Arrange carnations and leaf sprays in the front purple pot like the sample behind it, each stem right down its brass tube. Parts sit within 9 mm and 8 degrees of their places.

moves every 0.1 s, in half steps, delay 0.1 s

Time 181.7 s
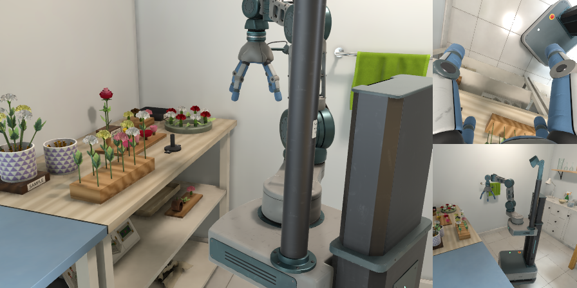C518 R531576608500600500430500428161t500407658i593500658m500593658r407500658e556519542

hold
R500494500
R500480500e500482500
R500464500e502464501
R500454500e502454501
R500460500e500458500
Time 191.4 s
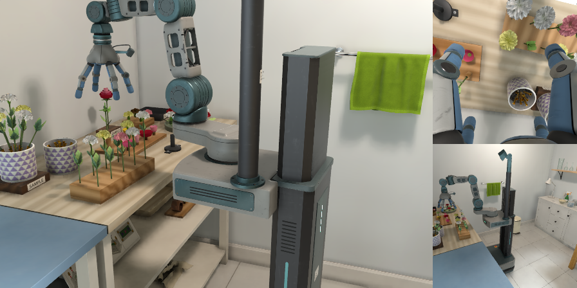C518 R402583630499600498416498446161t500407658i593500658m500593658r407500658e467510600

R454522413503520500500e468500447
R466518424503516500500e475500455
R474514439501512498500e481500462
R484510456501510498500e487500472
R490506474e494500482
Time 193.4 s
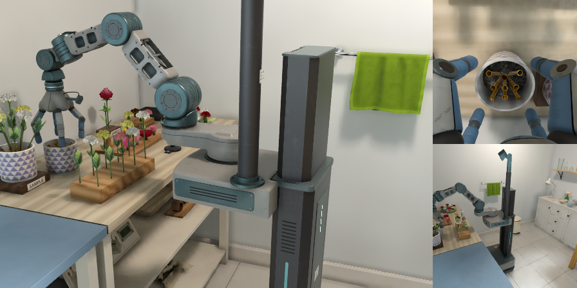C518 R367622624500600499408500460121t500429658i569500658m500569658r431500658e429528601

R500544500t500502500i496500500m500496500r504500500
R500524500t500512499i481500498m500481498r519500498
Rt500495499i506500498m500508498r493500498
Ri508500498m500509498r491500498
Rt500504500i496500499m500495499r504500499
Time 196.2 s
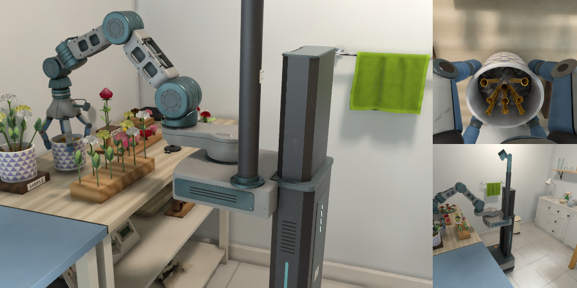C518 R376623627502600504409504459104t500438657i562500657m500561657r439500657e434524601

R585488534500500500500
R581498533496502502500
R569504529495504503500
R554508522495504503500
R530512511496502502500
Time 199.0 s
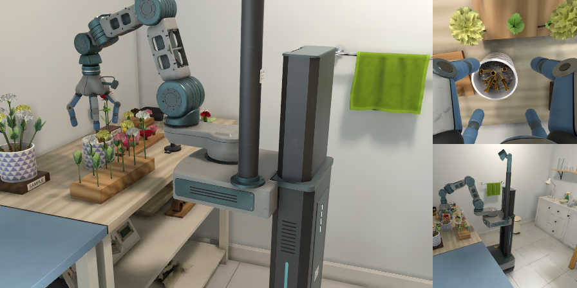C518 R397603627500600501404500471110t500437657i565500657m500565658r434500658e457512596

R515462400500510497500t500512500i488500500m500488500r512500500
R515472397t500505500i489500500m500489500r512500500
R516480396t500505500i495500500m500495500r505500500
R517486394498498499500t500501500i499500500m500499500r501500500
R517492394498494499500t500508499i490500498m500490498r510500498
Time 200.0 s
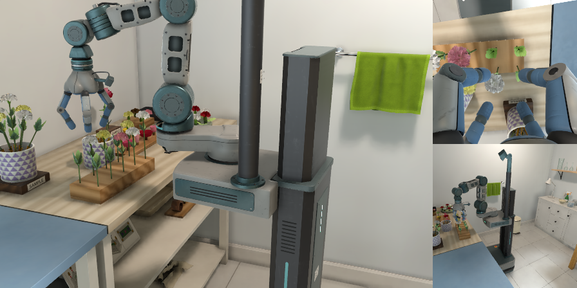C518 R405594571500600501405500468069t500455657i543500657m500543657r457500657e475509571

R502510466t500499500m500503500
hold
hold
hold
hold
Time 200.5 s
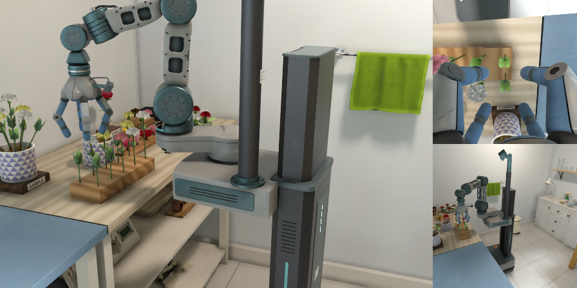C518 R406595565500600501407500464076t500453658i547500658m500547657r453500658e475509570

hold
R500502500
hold
hold
hold
R488516506t500512500i488500500m500488500r512500500
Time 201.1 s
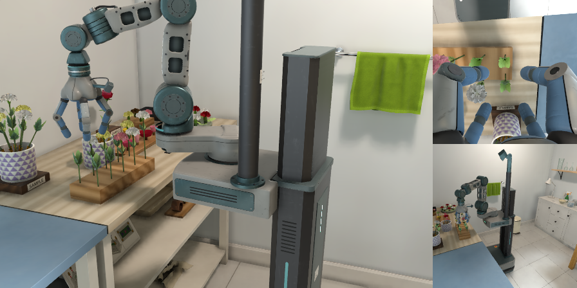C518 R406596565500600500407500464076t500453658i547500658m500547657r453500658e474509570

R476536511
R468548515t500504500i496500500m500496500r504500500
R469550514t500507498i488500497m500488497r512500497
R475548509499500502500t500503500i497500500m500497500r503500500
R482542506t500510497i486500496m500486496r514500496
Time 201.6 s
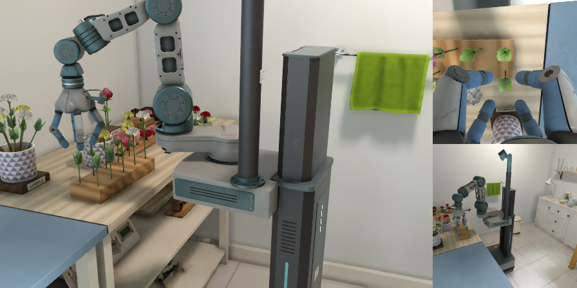C518 R399606568501600500407501464051t500465657i534500657m500534657r466500657e465509570

R492534504t500499501i501500501m500501501r499500501
R499528502t500499501i502500501m500502501r498500501
R502526501i505500502r495500502
R500526500t500503500i499500501m500498501r501500501
R500526500t500506498i491500497m500491497r509500497
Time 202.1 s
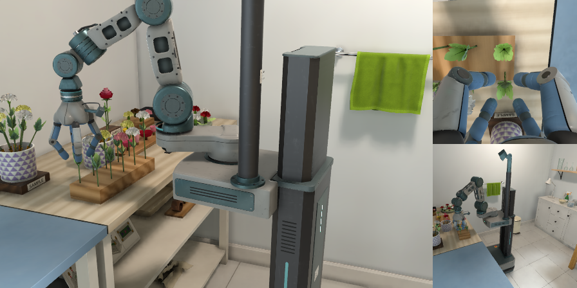C518 R398615568500600500407500464046t500467657i532500657m500533657r468500657e458510570

R501528498t500504500i496500500m500496500r504500500
R500528500t500504501i496500501m500497501r504500501
R500526500t500508501i493500501m500493501r507500501
R502526501t500511501i489500501m500490501r511500501
R502524501t500503499i495500499m500496499r505500499
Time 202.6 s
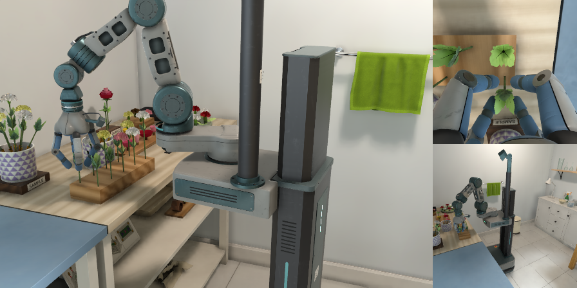C518 R398622568500600500407500464029t500476658i524500658m500524657r476500657e454511570

R500516500t500511494i483500492m500484492r517500492
Rt500504498i495500498m500496498r505500498
R500500500t500512496i484500493m500485493r516500493
Rt500498503i503500504m500504504r497500504
Rt500499503i502500504m500503504r498500504
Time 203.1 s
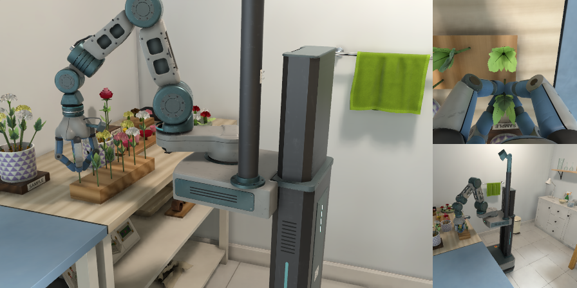C518 R398625568500600500407500464006t500488654i510500654m500512653r490500654e452512570

Rt500500502i507500503m500502503r493500503
Rt500503501m500498501
Rt500505500m500496500
Rt500505500m500496500
Rt500505500m500496500
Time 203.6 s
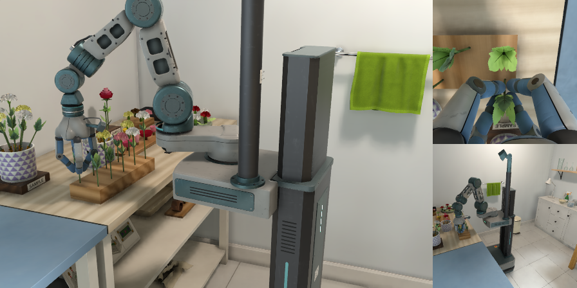C518 R398625568500600500407500464004t500490657i517500657m500512657r483500657e452512570

Rt500505500m500496500
Rt500504498i493500497m500494497r507500497
Rt500513491i479500488m500480487r521500488
Rt500521484i468500478m500468475r532500478
Rt500523483i468500477m500466473r531500477
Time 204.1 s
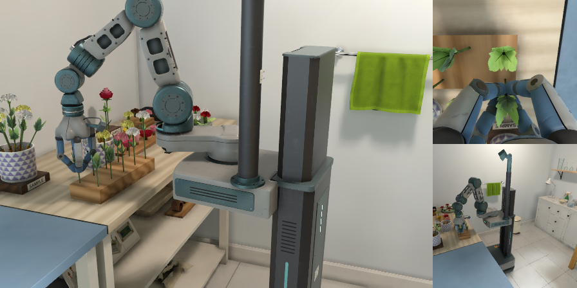C518 R398625568500600500407500464000t500493657i510500654m500510657r488500655e452512570

Rt500520486i478500485m500469477r523500484
Rt500514491i485500490m500475483r514500491
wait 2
R500480500
R500458500
R500438500500498503500
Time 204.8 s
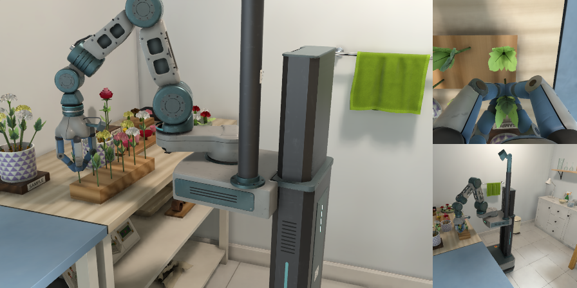C518 R398622568500600500407500464000t500493656i509500653m500510656r492500653e455511570

R499428504501498506500t500516490i483500489m500473481r516500490
R494418521501496511500t500518488i480500486m500470477r519500487
R487416538502492517500t500520486i477500484m500467474r522500484
R483426560502486520500t500521485i475500482m500466472r524500482
R479442575504482518500
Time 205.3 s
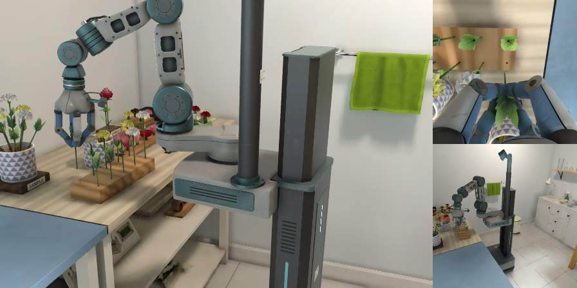C518 R396602574490599501409491460000t500494656i509500653m500510656r492500653e470509574

R478458589504478514500m500466473
R480468596504474511500
R483476599504472508500
R485482600506470505500
R488488603504468501500
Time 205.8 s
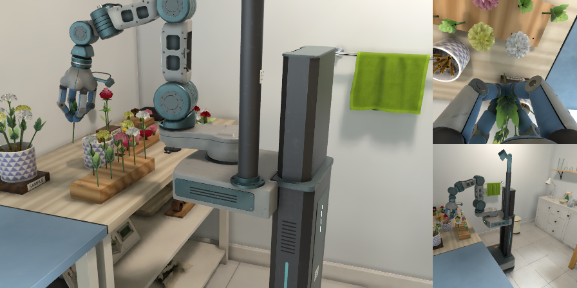C518 R390592598479598500422483440000t500494655i509500653m500510656r492500653e471509584

R489494604504466495500
R492498603502468491500
R494500597501468488500
R497502594500468487500
R497506594500468484500i476501483m501466472r523501483
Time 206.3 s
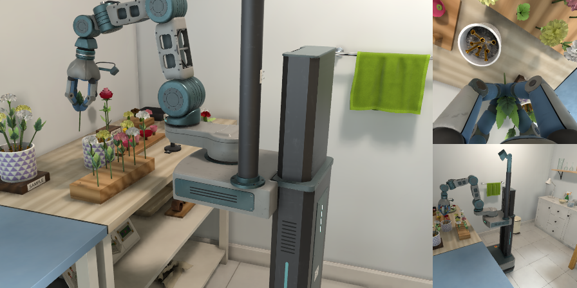C518 R388591622485599497440488421000t500494655i509500653m500510656r492500653e463510596

R501510592498472483500
R503514587496474482500
R506518573498478483500
R504520557498484486500
R502512530499492492500t500520486i476501483m501465472r523501483
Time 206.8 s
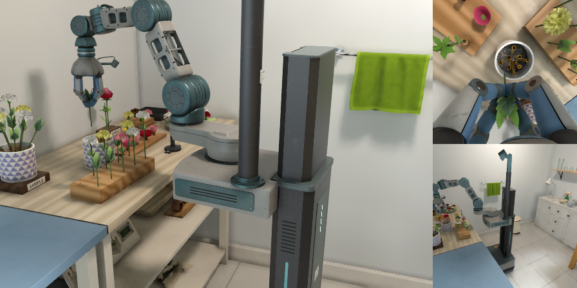C518 R390594646503600493462494408000t500494655i509500653m500510656r492500653e448520615

hold
hold
R500500497502500501500i476501483m501465471r523501483
Ri476501483m501465471r523501483
Ri476501483m501465471r523501483
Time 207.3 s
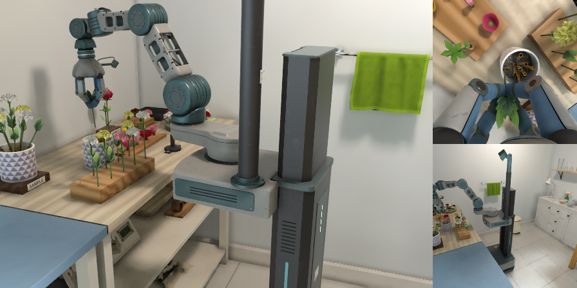C518 R390595649505600492464495407000t500494655i509500653m500510656r492500653e447521616

R500504497i476501483m501465471r523501483
R501516496i476501483m501465471r523501483
R502524494i477502483m501465471r523501483
R502526494i477502483m501465470r523502483
R502522494i477502483m501465470r523502483
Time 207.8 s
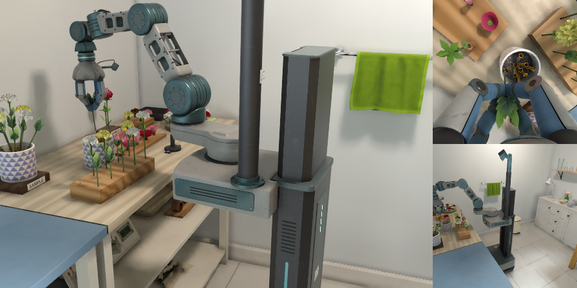C518 R390598648505600493464495407000t500494655i509500653m500510656r492500653e447520616

R502516494i477502483m501465470r523502483
R502512497i477502483m501465470r523502483
R500510497i477502484m501465471r523502483
R497510498i477502484m501465471r523502483
R497508498i477502484m501465471r523502483
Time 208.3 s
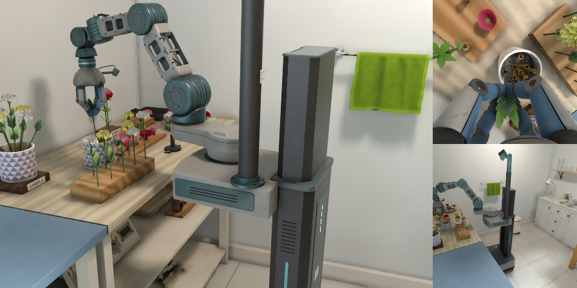C518 R390603647505600493464495407000t500494655i509500653m500510656r492500653e447520615

R498508499t501520486i477502484m501464470r523502483
R500506497t501520486i477502484m502464470r523502483
R500506500t501520486i477502484m502464470r523502483
R498504509t501520486i477502484m502464470r523502483
R498506516i477502484m502464470r523502483
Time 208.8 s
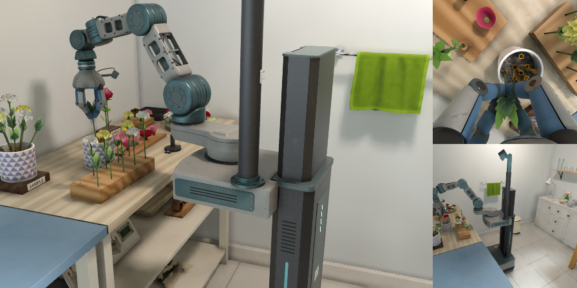C518 R390605646505600493464495407000t500494655i509500653m500510656r492500653e446521616

R497506520i477502484m502464470r523502483
R495508519i477502484m502464470r523502483
R494510521i477502484m502464470r523502483
R495512522t501520487i477502484m502464470r523502483
R497514520t501520486i477502484m502464469r524502482
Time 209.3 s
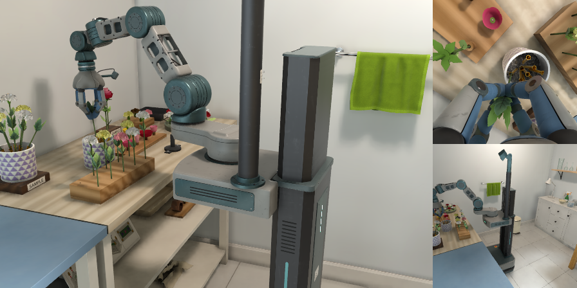C518 R389606651505600492464495407000t500494656i508500653m500510656r492500653e444524619

R498514516t501520486i477502484m502464469r524502482
R499514507t501520486i478502485m502464470r525502481
R503516500t501520486i478502485m502464470r525502481
R504518495t501521486i478502486m502464471r525502481
R502518494t501521486i479502486m502465471r525502481
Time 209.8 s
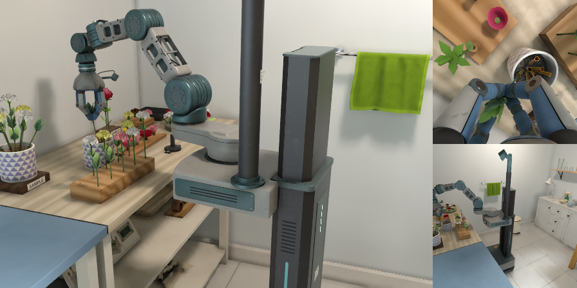C518 R388608653505600492464494407000t500493656i508500653m500509655r491500654e443525621

Rt501521486i479502486m502465471r525502481
R501510498t501521486i478502486m502465471r525502481
Ri478502485m502465471r526502480
Ri478502485m502465471r526502480
R501506498t501522485i477502484m502464470r527502479
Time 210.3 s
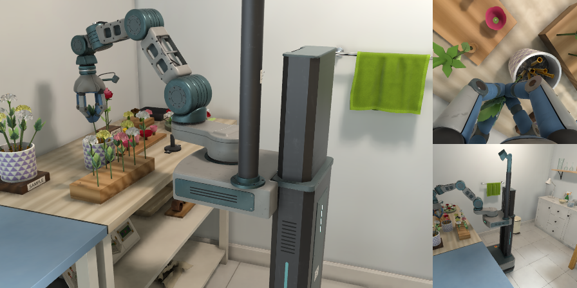C518 R389610652505600492464494407000t500493656i508500653m500510655r491500654e443525620

R505504494t501522484i476502484m501463469r528502478
R511506489i476502484m501463469r528502478
R511512486t501523484i477502484m501463469r528502478
R508520486t501523484i477502484m501463469r528502478
R506526487t501523484i477502484m501463469r528502477
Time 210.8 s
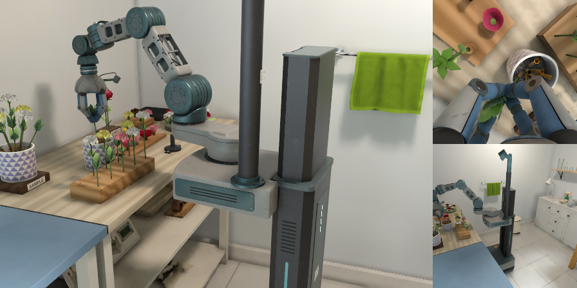C518 R390610651505600492464494407000t500493656i508500653m500509655r491500654e445523619

R506528487t501523484i477502484m501463469r528502477
R506526487t501523484i477502484m501463469r528502477
R506524489t501523484i477502484m501463469r528502477
Rt501523484i477502484m501463469r528502477
Rt501523484i477502484m501463469r528502477
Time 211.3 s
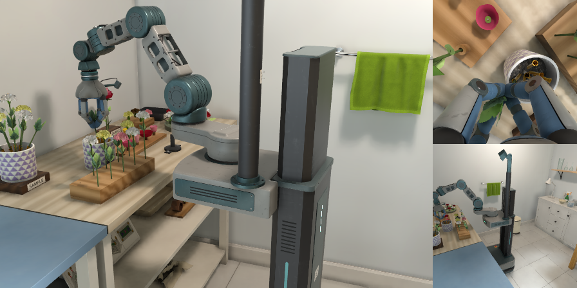C518 R391614648505600492464494407000t500493656i508500653m500509655r491500654e445523618

Rt501523484i477502485m501463470r528502477
Ri477502485m501464470r528502477
Ri478502485m501464470r529502477
Rt500512493i488501493m501480487r516501490
R502508497t500499500i500500499m500499500r499500500
R501506498t500498500i502500500m500502500r498500500
R500504500t500496500i504500500m500504500r496500500
R498500499t500500499i501500500m500501499r500500499
R499494502t500498500i502500500m500502500r498500500
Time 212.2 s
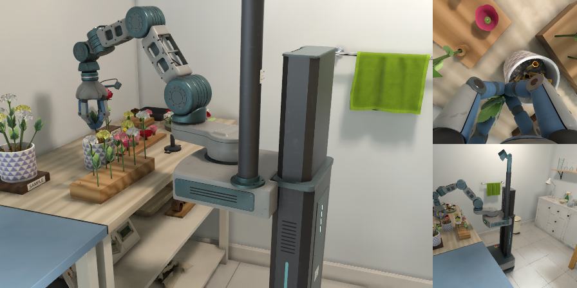C518 R391615648505600492464495407004t500489656i511500653m500513655r488500654e445523618

R498486506t500485500i514500502m500512501r487500501
R496474512t500473500i524500504m500522502r477500503
R492466517t500484500i515500503m500512501r487500502
R491460521t500488501i515500502m500513501r486500502
R491458521i507500501r493500501
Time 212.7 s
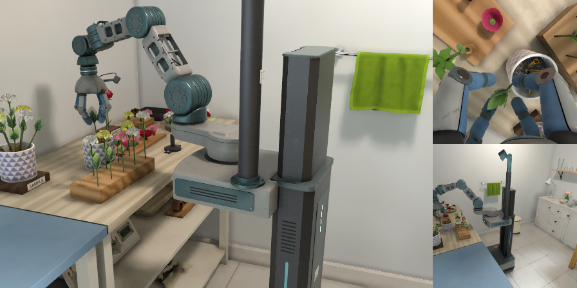C518 R390609651505600493464495407042t500468657i530500656m500529657r470500657e445523619

R494454521
R501454498502504504500t500499500m500503500
R513456462507512511500
R523458426509520515500t500489500i512500500m500512500r488500500
R532462408508526516500e575444411
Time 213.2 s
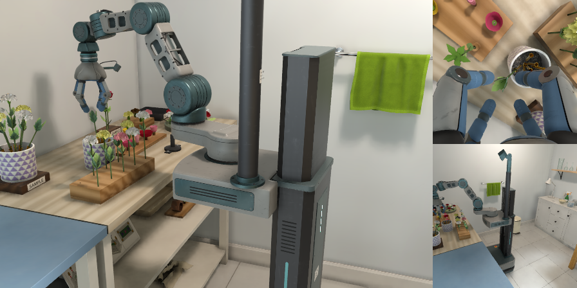C518 R391596646498600497457496410058t500461658i538500657m500538657r462500658e453516612

R534470405505530517500
R533476404504532514500
R532480405503534510500
R530486404499536507500
R530492404498536503500
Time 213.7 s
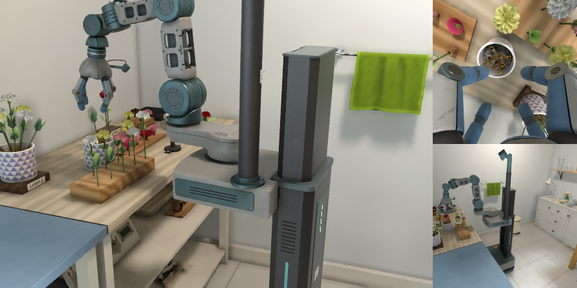C518 R399590621486599503433493427076t500453658i547500657m500547657r453500657e473509590

R530496404496536499500
R528500403494534495500
R527506401495534491500
R527512401494532488500
R524516405493528487500
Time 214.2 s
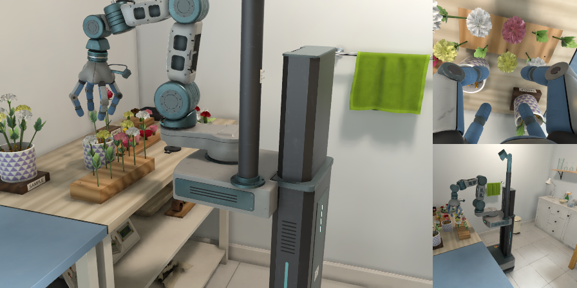C518 R406590598490599504414493449076t500453658i548500657m500547657r452500657e481510580

R519522418494522485500
R511526435496516486500
R505522455496510489500
R502510481
hold
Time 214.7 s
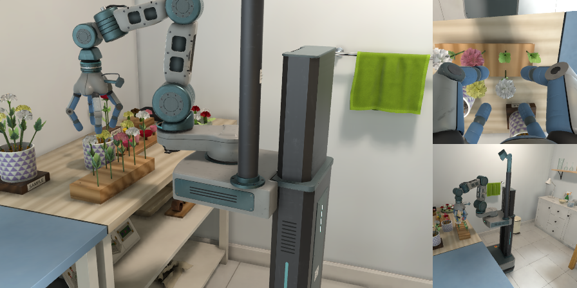C518 R410596581501600501407501464076t500453658i548500657m500547657r452500657e478510574

hold
R484516508499500502500t500505500i495500500m500495500r505500500
R470530515
R470538515499500502500t500505500m500495500r505500500
R480538509t500504499i495500499m500495499r505500499
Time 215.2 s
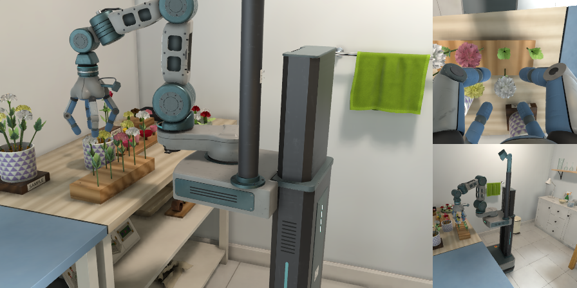C518 R405601583500600500407500464067t500457658i543500657m500543657r457500657e472509575

R491534505499500502500t500510497i486500496m500486496r515500496
R496530502t500500501i499500500m500499500r501500500
R499526502t500497501m500503501r497500501
R501526498t500498501i503500502m500503502r497500502
R500526500i501500501m500501501r499500501
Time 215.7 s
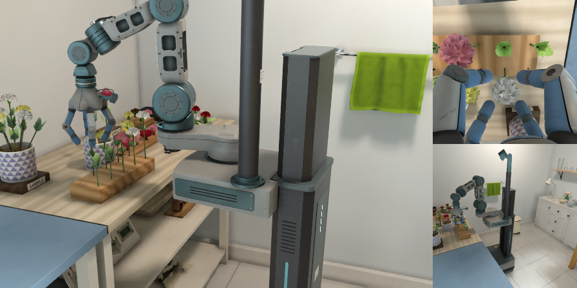C518 R404608584500600499407500464061t500460658i539500657m500539657r461500657e468509576

R500526500t500505500i496500500m500496500r504500500
R500526500t500505500i496500500m500496500r504500500
R501524498t500502499i497500499m500496499r504500499
R498524499t500509497i485500495m500485495r516500495
R497526498t500510500i491500500m500491500r510500500
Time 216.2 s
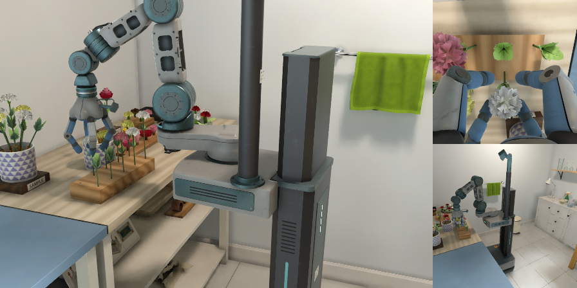C518 R404615583500600499407500464051t500465657i536500657m500535657r465500657e464509577

R498526499t500509501i492500501m500492501r507500501
R501526498t500501500i497500500m500497500r503500500
R502526501t500510495i483500493m500483493r517500493
R503524502t500509501i493500501m500493501r508500501
R502514504t500507502i495500503m500495503r505500503
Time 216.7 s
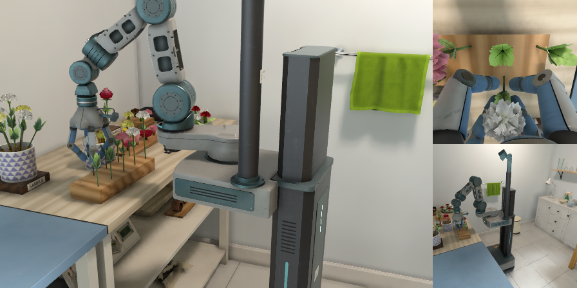C518 R404622583500600499407500464021t500479654i519500653m500518653r482500653e459510577

Rt500499503i504500504m500504504r497500504
Rt500502501i499500502m500499502r500500502
R500500500t500506497i492500496m500492496r509500496
Rt500504500i496500500m500496500r504500500
Rt500504501i497500501m500496501r504500501
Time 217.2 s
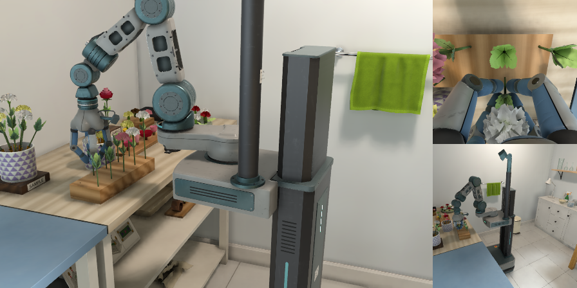C518 R404623584500600499407499464010t500485656i515500656m500514656r487500656e458510578

Ri499500502m500499502
Rt500504500i497500501m500497501r504500501
Rt500506500i495500500m500495500r506500500
Rt500506500i495500500m500494500r506500500
Rt500506499i494500500m500493499r506500499
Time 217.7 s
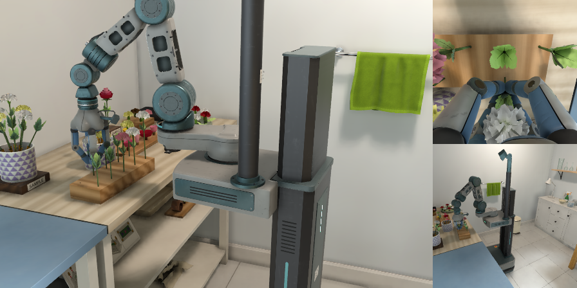C518 R404623584500600499407499464004t500489659i512500658m500512659r489500659e458510578

Rt500506497i494500498m500493497r508500496
Rt500512493i484500490m500484490r518500489
Rt500517489i476500483m500475483r526500483
Rt500519488i474500481m500473481r528500481
Rm500473481r528500480
Ri474500481m500472480
Rt500519488i473500481r529500479
Ri472500480m500471479
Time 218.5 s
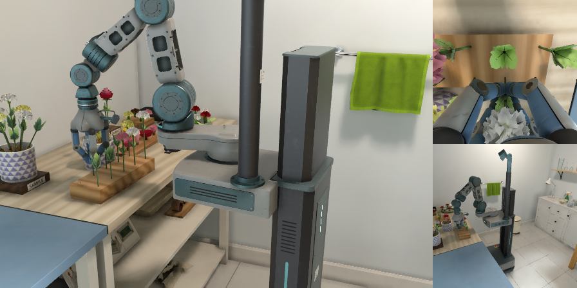C518 R404623584500600499407499464000t500492658i509500657m500509658r492500658e458510578

Rr530500479
Rt500520487i471500479m500470478r530500478
R500490500i470500478m500469477r531500477
R500470500t500521486i470500477r532500476
R500448500502498501500i469500477m500468476
R501432498503498502500i469500476m500467475r533500475
R496418502507494508500t500523484i467500474m500466473r534500473
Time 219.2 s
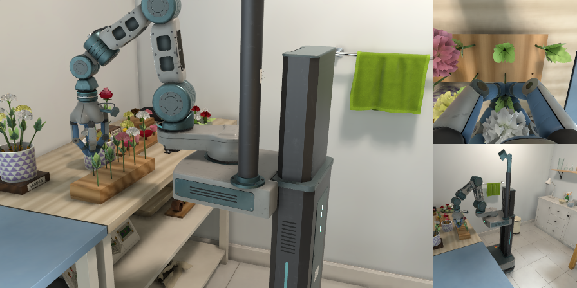C518 R404616584499600500407499463000t500493657i509500657m500509658r492500658e462509577

R487408507512486514500
R478408521515482517500
R471418540514482514500t500522485
R466434562513484510500
R464454581509484505500
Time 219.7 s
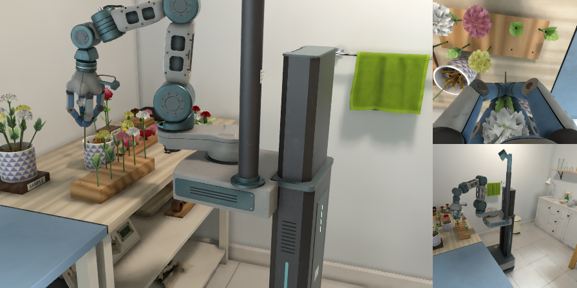C518 R399593590486599510413493451000t500493657i509500657m500509658r493500658e477509576

R468472595504486501500
R472488603500490497500
R477498604495494491500
R481508605491496485500
R482516603486498482500
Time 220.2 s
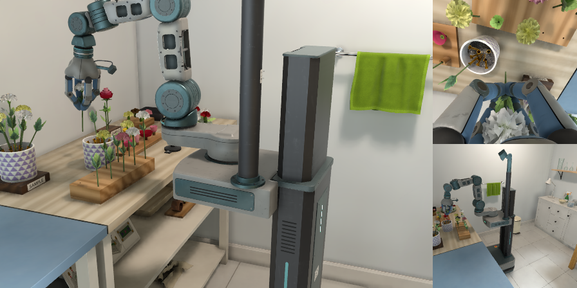C518 R392588615489599508418496443000t500493657i509500657m500509658r493500658e468509585

R487522600483502479500
R492526588484504482500
R494528569487504484500
R498522544490504490500
R499512520
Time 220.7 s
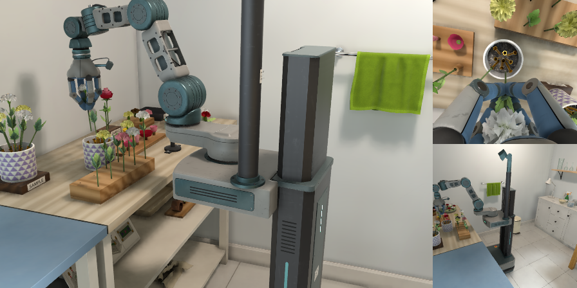C518 R389594637506600495417502444000t500493657i509500657m500509658r493500658e449516605

hold
hold
hold
hold
hold
R500498497m501466473r534501474
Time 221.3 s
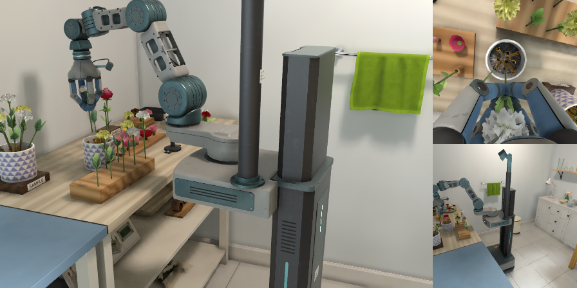C518 R389595638506600493416502445000t500493657i509500657m500509658r493500658e447518607

Rm501465473r534501474
Rm501465473r534501474
Rm501465473r534501474
Rm501465473r534501474
R500500500498500499500t501522486m501465473r534501474
R500502500m501465473r534501474
